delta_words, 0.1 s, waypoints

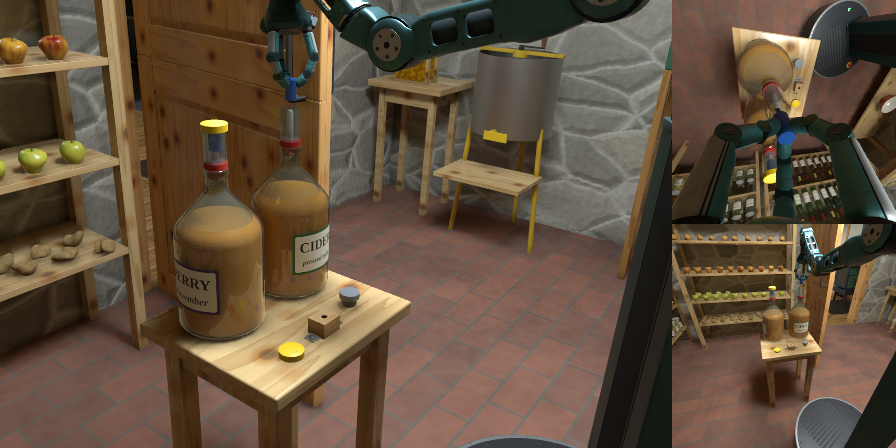R -82 218 1229, 10 96 -25, 46 -27 -85, 15, tips 0 -13 150, 13 8 150, -15 9 151. Base. Camera 656, 1 39 92, 100 -3 0

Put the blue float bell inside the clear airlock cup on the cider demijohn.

R down 20 near 1 tipaway 0 open 14t499527482i462484470m540478462 B501500500
